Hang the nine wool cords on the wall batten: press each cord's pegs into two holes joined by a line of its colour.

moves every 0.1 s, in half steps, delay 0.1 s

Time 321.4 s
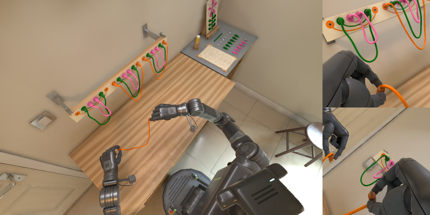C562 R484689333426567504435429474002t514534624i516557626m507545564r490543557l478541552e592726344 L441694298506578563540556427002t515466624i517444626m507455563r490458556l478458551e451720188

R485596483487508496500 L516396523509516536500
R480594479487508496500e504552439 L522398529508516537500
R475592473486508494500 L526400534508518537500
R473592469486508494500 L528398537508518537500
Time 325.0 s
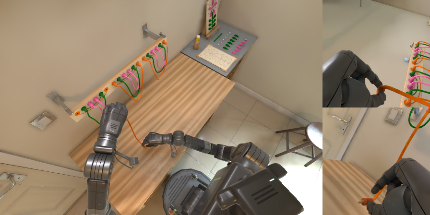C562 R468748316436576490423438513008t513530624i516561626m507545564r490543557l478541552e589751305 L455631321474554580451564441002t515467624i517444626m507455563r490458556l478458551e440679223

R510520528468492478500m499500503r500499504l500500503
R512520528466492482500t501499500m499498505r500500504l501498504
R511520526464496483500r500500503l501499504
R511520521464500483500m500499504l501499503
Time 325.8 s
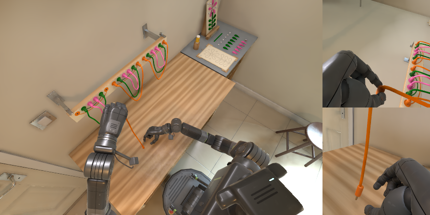C562 R472756325456576452411469533018t515524624i515571626m506543573r490541565l479539559e586747316 L455631321474554580451564441002t515467624i517444626m507455563r490458556l478458551e440679223

R507510510474528489500m500500501
R507508505480532488500
R507504505483534489500
R505504502486536487500e501512468
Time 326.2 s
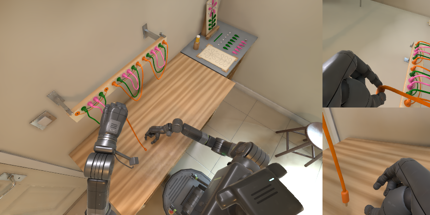C562 R473758327453570447417485553018t515524624i515571626m506543574r490540566l479539560e586749312 L456631321474554580451564441002t515467624i517444626m507455563r490458556l478458551e440679223

R503500501489536488500e498508474
R502500499491530487500e497504486
R502498499493524490500e497502495
R502498499495514496500
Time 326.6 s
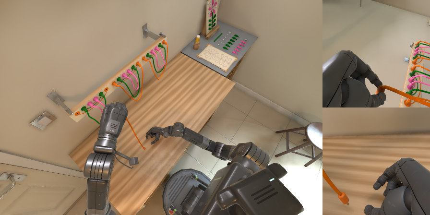C562 R473759328447570453431497572018t515524624i515571626m506543574r490540566l479539560e586750306 L455631321474554580451564441002t515467624i517444626m507455563r490458556l478458551e440679223

hold
hold
hold
hold
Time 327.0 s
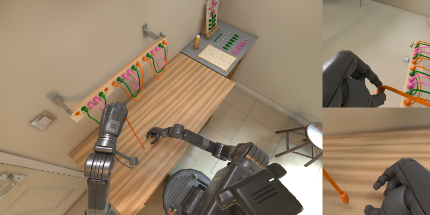C562 R473759328446571455436500577018t515524624i515571626m506543574r490540566l479539560e586751306 L455631321474554580451564441002t515467624i517444626m507455563r490458556l478458551e440679223

hold
R501498497
R500498496
hold
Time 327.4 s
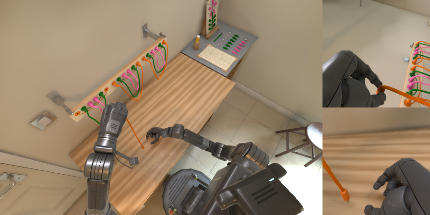C562 R473759328446571455436500577018t515524624i515571626m506543574r490540566l479539560e586751306 L455631321474554580451564441002t515467624i517444626m507455563r490458556l478458551e440679223

hold
hold
hold
hold
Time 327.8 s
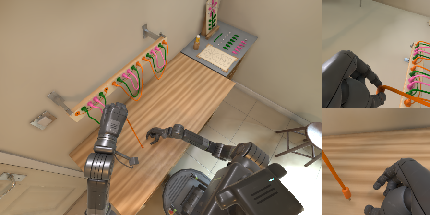C562 R473759327446571455436500577018t515524624i515571626m506543574r490540566l479539560e586751305 L455631321474554580451564441002t515467624i517444626m507455563r490458556l478458551e440679223

hold
hold
hold
hold
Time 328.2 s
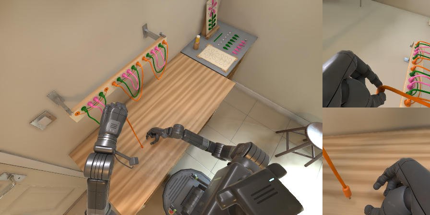C562 R473759327446571454436500577018t515524624i515571626m506543574r490540566l479539560e586751305 L455631321474554580451564441002t515467624i517444626m507455563r490458556l478458551e440679223

hold
hold
hold
hold
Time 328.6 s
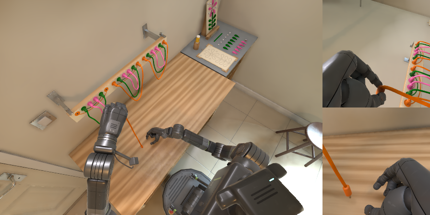C562 R473759327446571454436500577018t515524624i515571626m506543574r490540566l479539560e586751305 L455631321474554580451564441002t515467624i517444626m507455563r490458556l478458551e440679223

hold
hold
hold
hold
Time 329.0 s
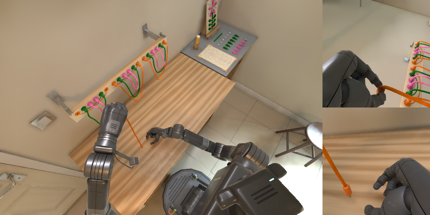C562 R473759327446571455436500577018t515524624i515571626m506543574r490540566l479539560e586751305 L455631321474554580451564441002t515467624i517444626m507455563r490458556l478458551e440679223

R483496489495500496500e484494517
R465496475493500490500e468488530
R452496469490500489500e458482540
R449498468489500488500e456478541
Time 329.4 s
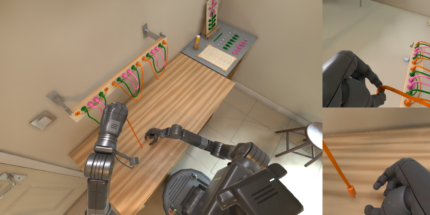C562 R470759325448571453436504576018t515524624i515571626m506543574r490540566l479539560e583750308 L456631321474554580451564441002t515467624i517444626m507455563r490458556l478458551e440679223

R459498474490500489500e459480535
R472498481492500493500e469486523
R487498489
hold
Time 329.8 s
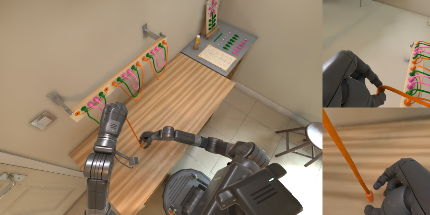C562 R462759319453571448436514576018t515524624i515571626m506543574r490540566l479539560e575746315 L455631321474554580451564441002t515467624i517444626m507455563r490458556l478458551e440679223

hold
hold
hold
R502498499499500498500
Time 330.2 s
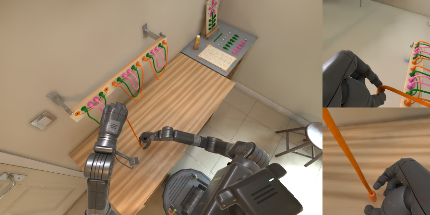C562 R461759319453571447436514576018t515524624i515571626m506543574r490540566l479539560e574746315 L456631321474554580451564441002t515467624i517444626m507455563r490458556l478458551e440679223

Rt500501500i500496499
R498496501499498498500t500504500i500492499
R495498503498498496500
Rt500504500
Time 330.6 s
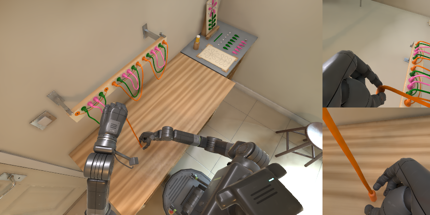C562 R461759319454571447436515576015t515525624i515567625m506543574r490540566l479539560e574746315 L455631321474554580451564441002t515467624i517444626m507455563r490458556l478458551e440679223

Rt500504500i500496500
R502500499t500504500i500496500
Rt500504500
Rt500504500i500496500
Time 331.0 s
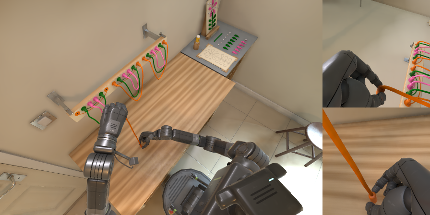C562 R460759319455571446436517575007t515530624i515561625m506543574r490540566l479539560e573745316 L455631321474554580451564441002t515467624i517444626m507455563r490458556l478458551e440679223

Rt500504500i500496500
Rt500504500i500496500
Rt501503499i501497499
Rt501509497i502492497m500500497r500500498l500500498
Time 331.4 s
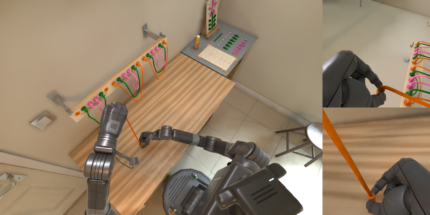C562 R460759319455571446436517575003t515533625i516559626m506543574r490540566l479539560e573745316 L455631321474554580451564441002t515467624i517444626m507455563r490458556l478458551e440679223

Rt501514495i502487494r500500497
Ri502487495m500500497l501500497
Rt501514496i502486495m500500497r500500497
R501490502503498501500m500500497r500500497l501501498 L499498498
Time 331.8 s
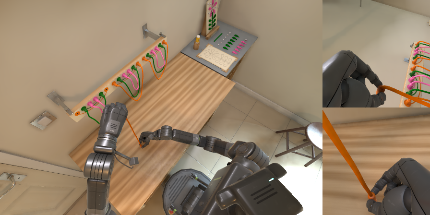C562 R460759319455571446436517575001t515534624i516557625m506544572r490540563l479539558e573745316 L455631321474554580451564441002t515467624i517444626m507455563r490458556l478458551e440679223

R498472505513494507500m500500497l500500498 L492502497
R494450510523490510500m500500497r500500497l500500498 L483506498502500499500
R489430517530486514500 L476510497
R487416523532484517500m500500497r500500497l500501498 L470510498504500498500
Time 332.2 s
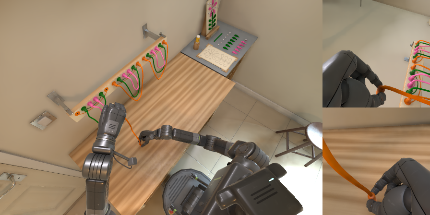C562 R460755321454574450433508574001t515534624i516557625m506544568r491540560l479540555e572744318 L454632321474554580451564441002t515466624i517444626m507455563r490458556l478458551e440680222

R486410525532484517500 L465512498
R487410523533484516500i502487495m500500497r499501498l500501498 L468512499503502496500
R487410523533482516500 L470512498
R485410523533482516500 L467512497502500499500
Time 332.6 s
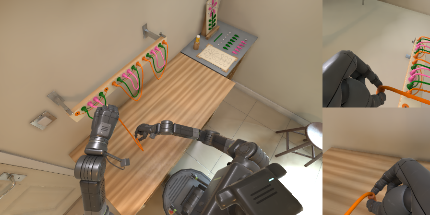C562 R456738326451578462426485565001t515534624i516557625m507544565r490540558l479541553e570739326 L447634321476553581452566442002t515466624i517444626m507455563r490458556l478458551e439683220

R485410523532484517500m500501498r500501499l500501499 L467510497502500499500
R487410523532484517500 L467512497504500498500
R487412523532484517500 L468512499
R488412524532484519500r500502499l500500499 L468512499502500499500
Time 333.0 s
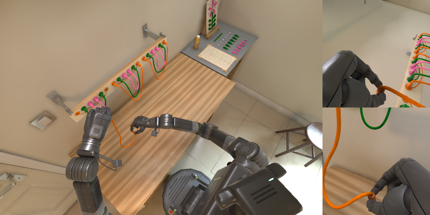C562 R453720331445579474422462550002t515534624i516557625m507545563r490541557l478542552e566732334 L440637320477552582452568444002t515466624i517444626m507455563r490458556l478458551e439686218

R487412523532484517500 L470510498503500496500
R488412524533484516500 L467512497
R487412523533482516500 L467512497
R488412524532482517500 L467512497502500499500
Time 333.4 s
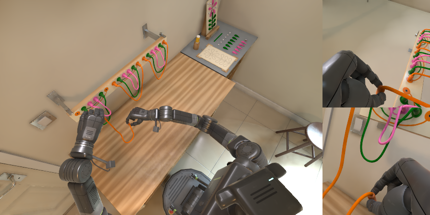C562 R449703337438577485423444530002t515534624i516557625m507545562r490543556l478542551e564723342 L433640320478551583454569445002t515467624i517444626m507455563r490458556l478458551e440689217

R488412524532484517500 L470510498504500498500
R488414524532484517500 L470510498504500498500
R487414523532484517500 L467512497
R488412524532484519500 L467512497502500499500
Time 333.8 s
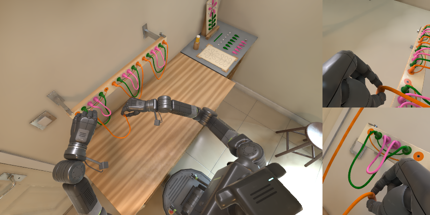C562 R446685342430571494428431506002t515534624i516557625m507545562r490543556l478542551e561712348 L426643320478550584454571446002t515466624i517444626m507455563r490458556l478458551e440690217

R488412524534484518500 L467512497504500498500
R488414524533484516500 L468512499
R488414524533484516500 L468512499501500497500
R488416524532484517500 L470510498503500496500
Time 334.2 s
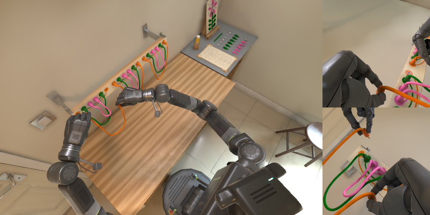C562 R442668347422563501438424482002t515534624i516557625m507545562r490543556l478542551e558700353 L419646320479549585455572447002t515467624i517444626m507455563r490458556l478458551e440692217

R489426522532484519500 L473508496
R492438515532484517500 L478508498
R494454510528486515500 L485504497502500499500
R499468507522490511500 L490502498
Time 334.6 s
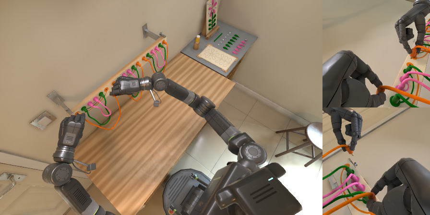C562 R439653352415552504451423459002t515534624i516557625m507545562r490543556l478542551e553692353 L412648319480548585456573448002t515467624i517444626m507455563r490458556l478458551e441692218

R501486502
R503494501505498502500
hold
L504496498
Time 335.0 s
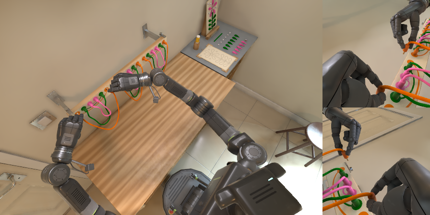C562 R439649353412548505457426449002t515534624i516557625m507545562r490543556l478542551e550690352 L411649319480548586457574449002t515467624i517444626m507455563r490458556l478458551e441693219

hold
hold
hold
hold
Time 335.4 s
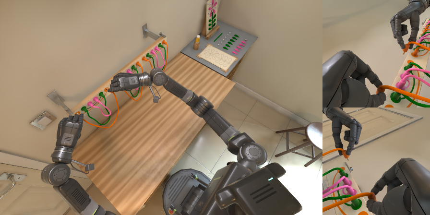C562 R439649353412548505457426449002t515534624i516557625m507545562r490543556l478542551e550690352 L411649319480548586456574449002t515466624i517444626m507455563r490458556l478458551e441692219

hold
hold
hold
hold
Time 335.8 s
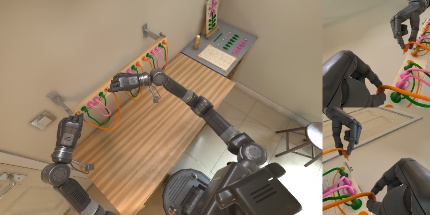C562 R439649353412548505457426449002t515534624i516557625m507545562r490543556l478542551e550690352 L411649319480548586456574449002t515467624i517444626m507455563r490458556l478458551e441692219

hold
hold
hold
R504514498 L504514498500498500500
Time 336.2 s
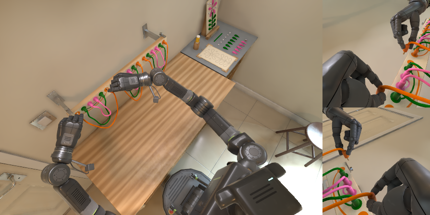C562 R439649353412548505457426449002t515534624i516557625m507545562r490543556l478542551e550690352 L411649319480548586456574449002t515466624i517444626m507455563r490458556l478458551e441692219

R505530497500502500500 L502530499499498498500
R501540502 L496538505498496496500
R495536507501502502500 L489534510498496496500
R488522511501502502500 L489522513
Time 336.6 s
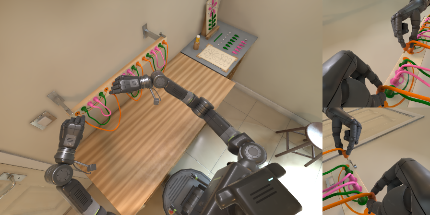C562 R439654353412548506456426449002t515534624i516557625m507545562r490543556l478542551e552693352 L410654319479548585458574448002t515466624i517444626m507455563r490458556l478458551e442696218

R488508511 L489508513497498499500
R492498506
L499496503
L502498499
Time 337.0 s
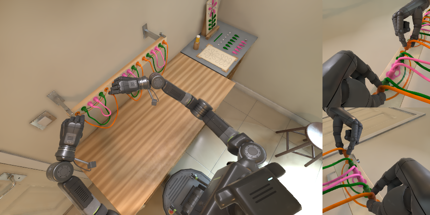C562 R436657356412547507456426449002t515534624i516557625m507545562r490543556l478542551e550695351 L408657322479550584460574446002t515466624i517444626m507455563r490458556l478458551e442696219

hold
hold
hold
hold
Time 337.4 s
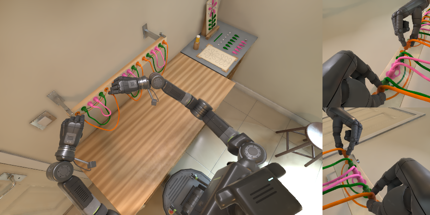C562 R436657356412547507456426449002t515534624i516557625m507545562r490543556l478542551e550695351 L408657322479550584460574446002t515466624i517444626m507455563r490458556l478458551e442696219

L501496497
R504496500
hold
hold
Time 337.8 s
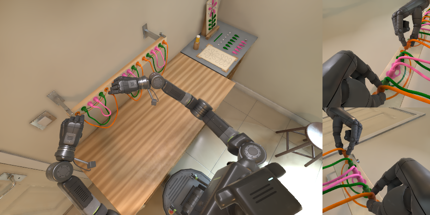C562 R436657356412547507456426449002t515534624i516557625m507545562r490543556l478542551e550695351 L407657322479550584460574446002t515466624i517444626m507455563r490458556l478458551e442696219

hold
hold
hold
R499498498 L503498501
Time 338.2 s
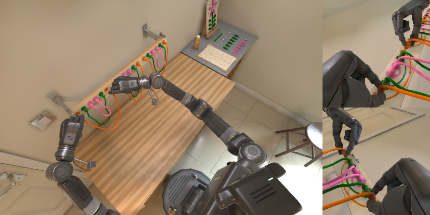C562 R436657356412547507456426449002t515534624i516557625m507545562r490543556l478542551e550694351 L407657322479550584460574446002t515466624i517444626m507455563r490458556l478458551e442696219

R498498501 L501498502
R496498502 L499498503
R497498504 L497496504
R497498504 L497496504
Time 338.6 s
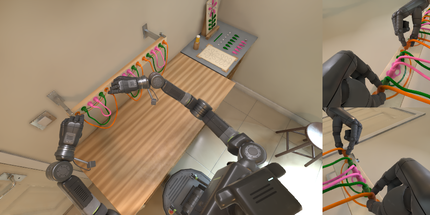C562 R436657356412547507456426449002t515534624i516557625m507545562r490543556l478542551e550694351 L407657322478550584460574446002t515466624i517444626m507455563r490458556l478458551e442695220

R497496504t502514495 L497496504
hold
hold
hold
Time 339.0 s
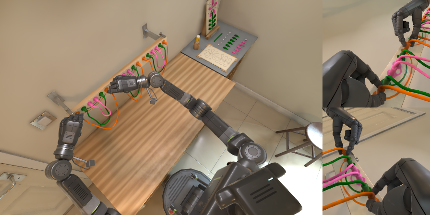C562 R435657357412547507456426449002t516534624i516557625m507545562r490543556l478542551e549694350 L406656323479550584460574446002t515467624i517444626m507455563r490458556l478458551e442694221

hold
hold
R502500499t502517494i503484494m500500501 L500500500t502482494i503519493
R500500500t503524490i504477490 Lt502474490i504526488
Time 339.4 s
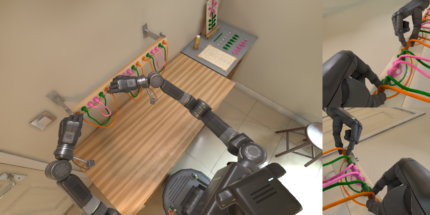C562 R435657357412547507456426449002t516534624i516557625m507545562r490543556l478542551e549694350 L406656323479550584460574446002t515467624i517444626m507455563r490458556l478458551e442694221

R499500503t503525490i505476489 L499500503i503527487r500499500
R497500504 L498500505t503473489
R495502507 L493502508
R492504511 L488502508
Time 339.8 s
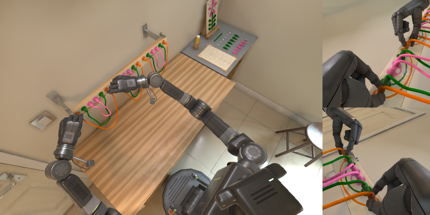C562 R434657357412547507456426449001t516535624i516557625m507545563r490543556l478542551e548694350 L406657323479550584460574446002t514466624i517445626m507455562r490457556l478458551e442694221

R489504513 L485504510
R487506514 L488504511
hold
R494504510 L490504507500498500500
